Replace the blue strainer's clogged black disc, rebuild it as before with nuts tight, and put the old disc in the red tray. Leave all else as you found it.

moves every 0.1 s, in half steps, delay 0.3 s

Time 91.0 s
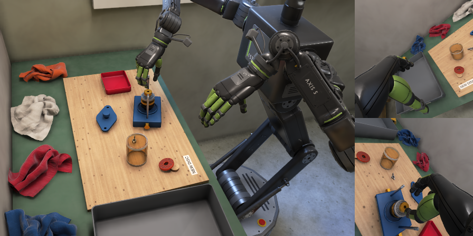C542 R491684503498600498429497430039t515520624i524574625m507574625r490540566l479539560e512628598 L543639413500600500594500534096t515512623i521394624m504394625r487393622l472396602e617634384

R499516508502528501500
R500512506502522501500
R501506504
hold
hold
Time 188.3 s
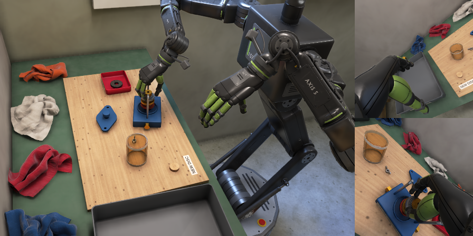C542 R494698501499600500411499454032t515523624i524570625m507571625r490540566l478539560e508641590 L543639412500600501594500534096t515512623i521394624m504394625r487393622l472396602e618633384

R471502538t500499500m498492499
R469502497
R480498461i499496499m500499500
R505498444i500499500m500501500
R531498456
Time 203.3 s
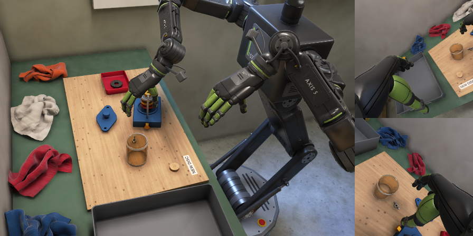C542 R486686460498600499414498449082t515498624i524595625m506595625r490540566l479539560e508623546 L543639412500600501594500534096t515512623i521394624m504394625r487393622l472396602e617634384

R499530474499494502500
R501522492
R501512503498500499500
hold
hold
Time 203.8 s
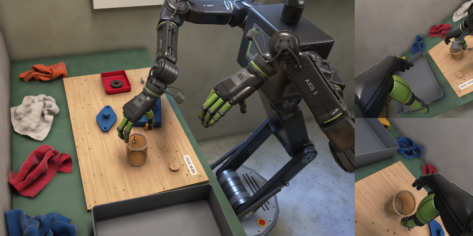C542 R485695445498600499421498438082t515498624i524595625m506595625r490540566l479539560e510631536 L543639412500600501594500534096t515512623i521394624m504394625r487393622l472396602e617633384

hold
R502506501
R501516498499500502500
R503526499e504510489
R501530503
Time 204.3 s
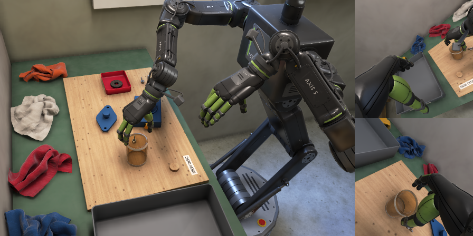C542 R485697445498600498421498438082t515498624i524595625m506595625r490540566l479539560e510631536 L543639413500600500594500534096t515512623i521394624m504394625r487393622l472396602e617633384

R501524504
R501516503
R501506503
hold
hold
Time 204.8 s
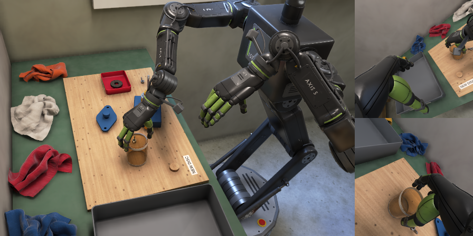C542 R485704444498600498421497438082t515498624i524595625m506595625r490540566l479539560e511635535 L543639413500600501594500534096t515512623i521394624m504394625r487393622l472396602e617634384

Rt500506500i500494500m500495500
R501498503
Rt500506500i500494500m500495500
Rt500506500i500494500m500495500
Rt500506500i500494500m500495500
Rt500501500i500499500m500495500
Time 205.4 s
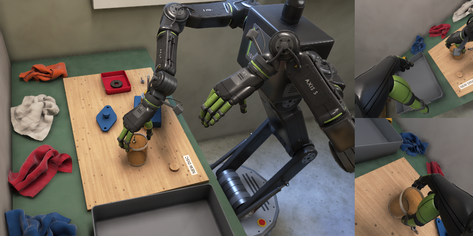C542 R485704444498600498421497438071t515504624i524589625m506590625r490540566l479539560e511635535 L543639413500600501594500534096t515512623i521394624m504394625r487393622l472396602e617634384

Rt500504500i500498500m500499499
Rt500511500i500495500m500497499r500501498l500500498
Rt501517500i499493500m500495499r500500497
Ri499492500m500493500r500500497l501500497
R501496503t501516499i499491500m500492499r500500497
R501488503m500491499r500500497l501501497
R502476505r500500497
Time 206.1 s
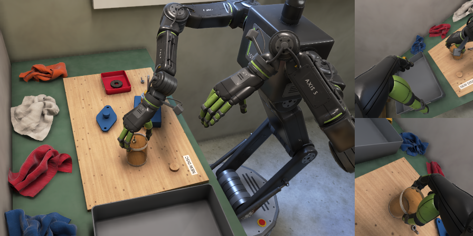C542 R485705444498600498421497438065t515507624i524587625m506588625r490540564l479539558e511635535 L543639413500600501594500534096t515512623i521394624m504394625r487393622l472396602e617634384

R502456507
R502438513r500501497l500500498
R503426533e493456531
R505420555e490448552
R507418569m500492499r500501498l500501498e491446565
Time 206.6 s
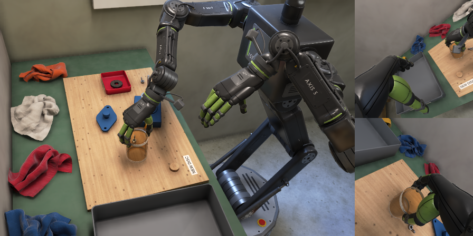C542 R485696445498600498421497438065t515507624i524586625m506587625r490540559l479540554e510631537 L543639412500600501594500534096t515512623i521394624m504394625r487393622l472396602e617634384

R507420573e495450566
R507418573e499452572
R507420573r499501499l500501499e504458572
R507422575e507462573
R507428579e511468576
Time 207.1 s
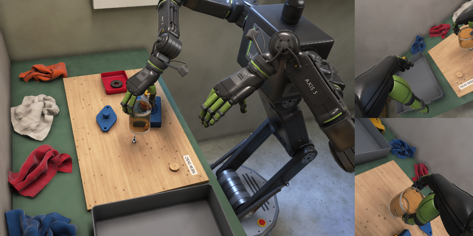C542 R486677460497600498421496438065t515507624i524586625m506587625r490542557l478541552e508619551 L543639413500600501594500534096t515512623i521394624m504394625r487393622l472396602e617634384

R508452590e510482583
R510476602e512496596
R510492606501498498500e517506600
R509500603e521514595
R507510586e521518578
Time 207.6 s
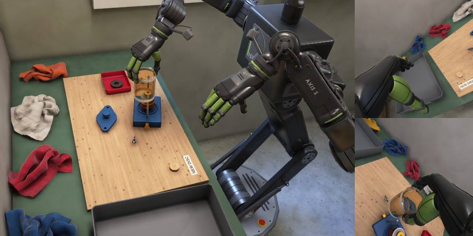C542 R488660482497600498421497438065t515507624i524586625m506587625r490542556l478542551e510610573 L543639412500600501594500534096t515512623i521394624m504394625r487393622l472396602e617634384

R506518560
R504536531
R502546511
R501542503
R502528501
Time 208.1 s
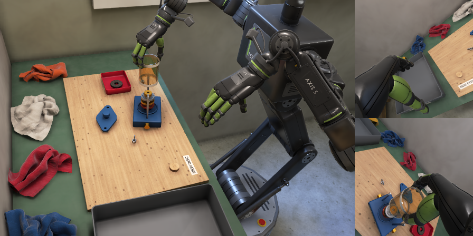C542 R490665505498600498422497438065t515507624i524586625m506587625r490542556l478542551e515615598 L543639413500600500594500534096t515512623i521394624m504394625r487393622l472396602e617634384

R502512501
hold
hold
R501498503
R501500503
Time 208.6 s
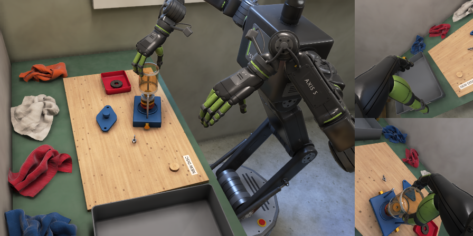C542 R490672505498600498422497438065t515507624i524586625m506587625r490542556l478542551e514618598 L543639413500600501594500534096t515512623i521394624m504394625r487393622l472396602e617634384

R499510502
R500522500502500501500
R500536500
R501548503e492518497
R501554503e492520497
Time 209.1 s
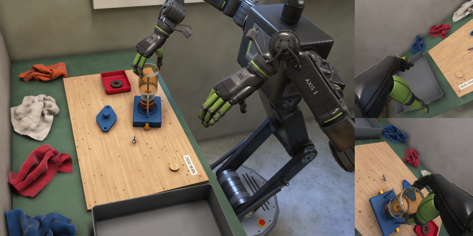C542 R490675505498600499422498438065t515507624i524586625m506587625r490542556l478542551e514619597 L543639413500600500594500534096t515512623i521394624m504394625r487393622l472396602e617634384

R502554501e491526495
R504550501e492524497
R503542503
R501528503
R502520501
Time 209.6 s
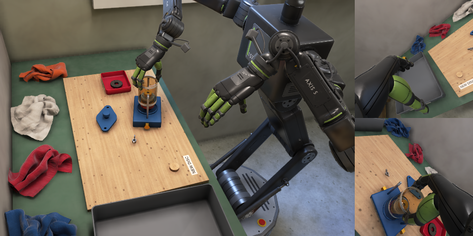C542 R490689505498600499422498438065t515507624i524586625m506587625r490542556l478542551e512625596 L543639413500600500594500534096t515512623i521394624m504394625r487393622l472396602e617634384

R502514501
R501512503
R501506503
hold
hold
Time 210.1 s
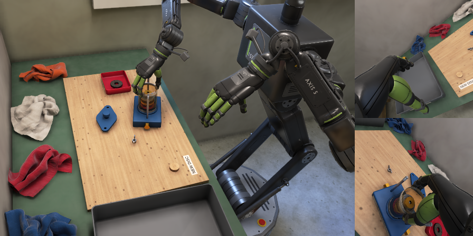C542 R490696505498600499422498438065t515507624i524586625m506587625r490542556l478542551e511628595 L543639413500600501594500534096t515512623i521394624m504394625r487393622l472396602e617634384

Rt500508500i500496500m500496500
Rt499500500i500499500m500499500
Rt500498500i500502500m500502500
Rt500496500i500505500m500504500
Rt500493500i500510500m500509500r500499502l500499501
Rt500493500i500507500m500507500r501497503l501497503
Rt500496500m500504500r500499506l500499504
Rr500499504l501499503
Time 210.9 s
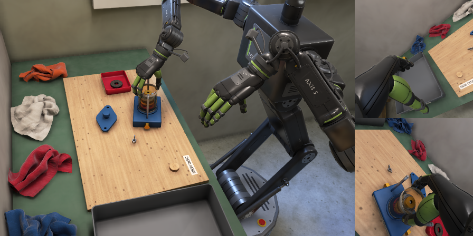C542 R490696505498600499422498438070t515504624i524588625m506589625r490542556l478542551e511629595 L543639413500600501594500534096t515512623i521394624m504394625r487393622l472396602e617634384

Rt500501500r500500503l500501504
Rr500500502l501499504
Rr500500502l501499504
Rr500500502
Rr500500502
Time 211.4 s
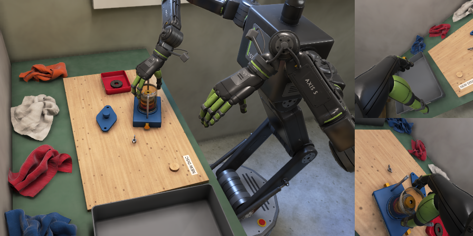C542 R490696505498600499422498438083t515498624i524595625m506596625r490540562l478540556e511629595 L543639413500600501594500534096t515512623i521394624m504394625r487393622l472396602e617634384

Rr500500502
hold
R502500501
hold
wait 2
R501486503
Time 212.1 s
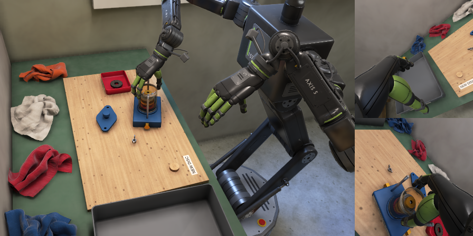C542 R490696505498600499422498438082t515498624i524595625m506596625r490540566l479539560e510629595 L543639413500600501594500534096t515512623i521394624m504394625r487393622l472396602e617634384

R501470503
R501450503
R497438501
R479448494e503472497
R455470488e498480489
R428490480500498500500e489498471
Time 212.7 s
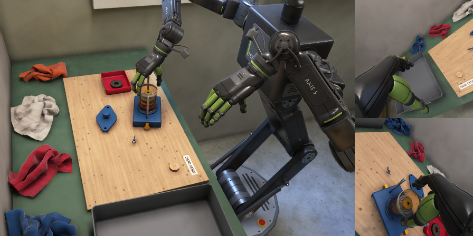C542 R490689505498600499422498438082t515498624i524595625m506596625r490540566l479539560e512625596 L543639413500600501594500534096t515512623i521394624m504394625r487393622l472396602e617634384

R409504475e484510462
R405520474498498499500e481518453
R412532474e482522451
R427558480
R443578486
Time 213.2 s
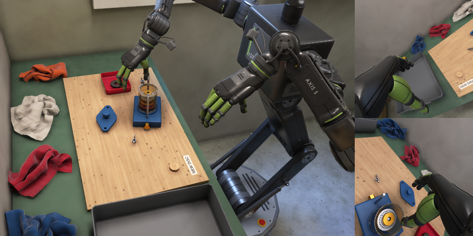C542 R475684500498600499422498437082t515498624i524595625m506596625r490540566l479539560e510623590 L543639413500600500594500534096t515512623i521394624m504394625r487393622l472396602e617634384

R455584490499498504500
R461576490
R475556493
R486534497
R494514500
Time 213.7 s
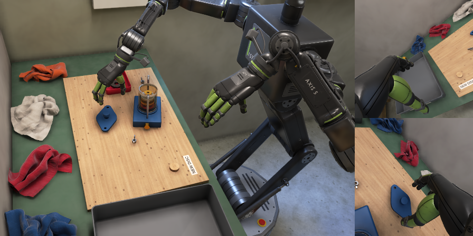C542 R455700495498600499423498436082t515498624i524595625m506596625r490540566l479539560e505634579 L543639413500600500594500534096t515512623i521394624m504394625r487393622l472396602e618634384

hold
hold
R503498503
Rt500507500i500494500m500494500
R501502503t500513500i500488500m500488500
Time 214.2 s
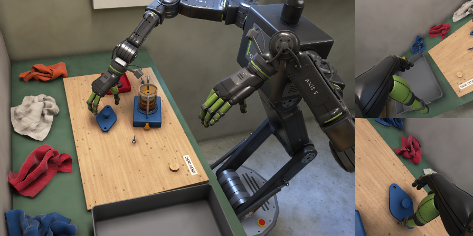C542 R451709493497600499423497436082t515498624i524595625m506596625r490540566l479539560e505640575 L543639413500600501594500534096t515512623i521394624m504394625r487393622l472396602e618634384

R501504503t500513500i500488500m500488500
R503506503t500512500i500488500m500488500
R503506503499502497500t500511500i500488500m500488500e498496493
R503506503t500501500i500499500m500499500e500496494
R502506501t501510499i499495499m500496499r500501499l500501499e499508496
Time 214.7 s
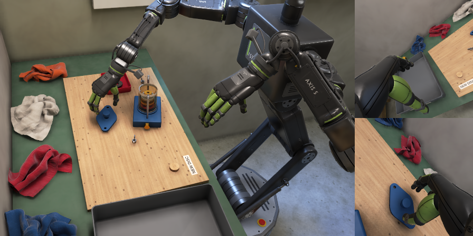C542 R451710493497600499423497436058t515511624i524583625m506584625r490540566l479539560e505640575 L543639413500600501594500534096t515512623i521394624m504394625r487393622l472396602e618634384

R502516501t500503500i500496500m500496500r500500501l500501500e500512494
R503524503i500495500m500495500r500500501
R501520503i500501500m500500501l500500501
R503520503t501512498i499495499m500495499r500500498l500500499
Rt500500499i500500501m500499500r499500500l500499500
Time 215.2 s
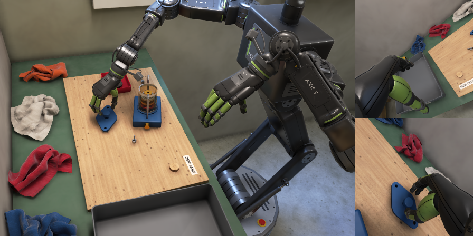C542 R451713493499600498423498436039t515521624i523574625m506576625r490540565l479539559e505641574 L543639413500600501594500534096t515512623i521394624m504394625r487393622l472396602e618633384

Rt501509499i500494500m500494499r500500499l500500499
Rt499495501i501502500m500501500r500500501l500500501
Ri500501500
Rt499501501i500496500m500496501
Ri500496500m500496500
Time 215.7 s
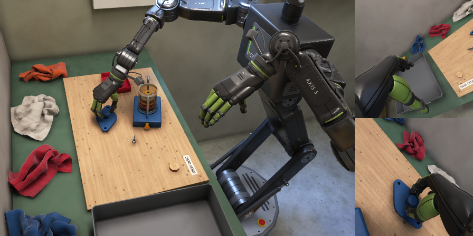C542 R451717493498600498423498436028t516527623i523570625m506570625r490540565l478539559e505643573 L543639413500600501594500534096t515512623i521394624m504394625r487393622l472396602e618633383

Rt500505500i500495500m500496500
Rt500505500i500495500m500495500
Rt500505500
Rt500500499i500499500m501500500
Rt501507498i499497499m500497498r500500499l501500499
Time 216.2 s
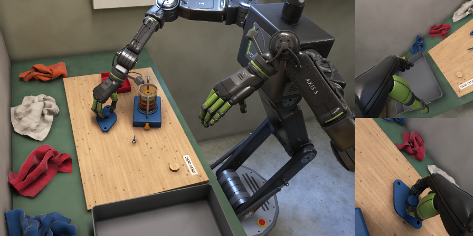C542 R451717493498600498423498437024t515528624i524566625m506567625r490540566l478539560e505643573 L543639413500600501594500534096t515512623i521394624m504394625r487393622l472396602e618633383

Rt501515496i499493498m500494497r500500497l501500497
Rt502520494i499490497m499491496
R501488503r500500497l501500497
R501476503i498489497m500490497r500500497l501500498
R508456503l501500498
R515436505r500500497l500500498
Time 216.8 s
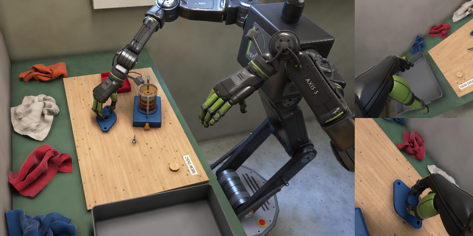C542 R451717493499600498423498437019t515531624i524564625m506566625r490540563l479539557e505642573 L543639413500600501594500534096t515512623i521394624m504394625r487393622l472396602e618633383

R528416512
R541404515t502519494r500501497l500500498e507448534
R547400517e510444536
R549402518r500501498l500501498e514444533
R551408518501502498500
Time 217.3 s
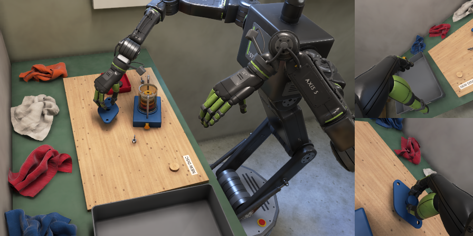C542 R454704494498600498423497437019t515530624i524564626m507565625r490540560l479540554e505636578 L543639413500600501594500534096t515512623i521394624m504394625r487393622l472396602e618633383

R553416517
R553436517r499501499l500501499
R554460520
R563474521
R570480523500502500500m499490496r500502499e514484526
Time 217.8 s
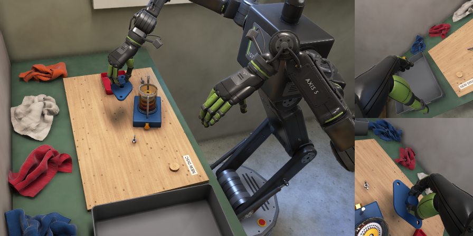C542 R468679498498600498422497437019t515530624i524564626m507565625r490541557l478541552e509622588 L543639413500600501594500534096t515512623i521394624m504394625r487393622l472396602e618633383

R570494523e514486526
R563506521
R540516512
R517518506
R505514504
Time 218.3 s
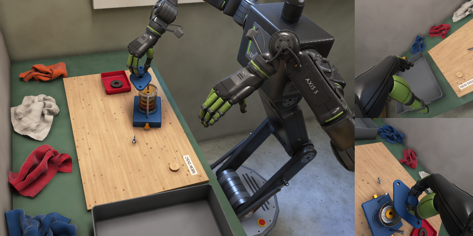C542 R485673504498600498422497438019t515530624i524564626m506565625r490543556l478541551e513618596 L543639413500600501594500534096t515512623i521394624m504394625r487393622l472396602e618633383

hold
hold
hold
R504506501502502501500 Le491508501
R504516499503502503500
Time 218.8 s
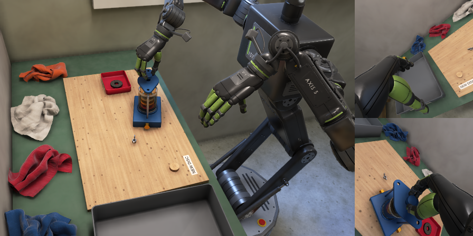C542 R490677505498600498422498438019t515530624i524564626m506565625r490543556l478541551e513619598 L543639413500600501594500534096t515512623i521394624m504394625r487393622l472396602e618633383

R504520499
R502516501
R501516503
R501514503
R501512503
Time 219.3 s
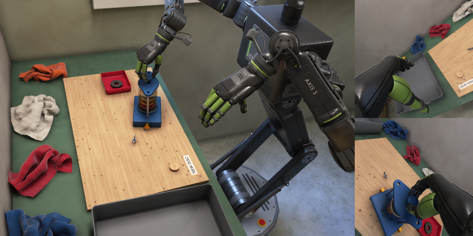C542 R491681505497600500421497439019t515530624i524564626m506565625r490543556l478541551e513622597 L543639413500600500594500533096t515512623i521394624m504394625r487393622l472396602e617634384

R502510501
R502504501
R501500503
hold
hold
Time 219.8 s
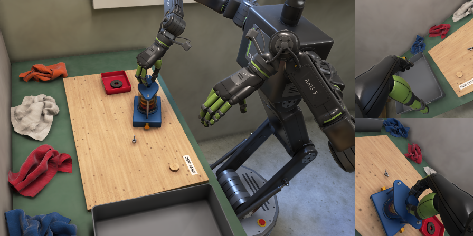C542 R490685505497600500421498439019t515530624i524564626m506565625r490543556l478541551e512624596 L543639413500600500594500534096t515512623i521394624m504394625r487393622l472396602e617634384

Rt501514496i499493498m500493497
Rt500505499i500497499m500498499
Rt500499500i500501500m500501500
Rt500497500i500503500m500503500
Rt500495500i500505500m500505500
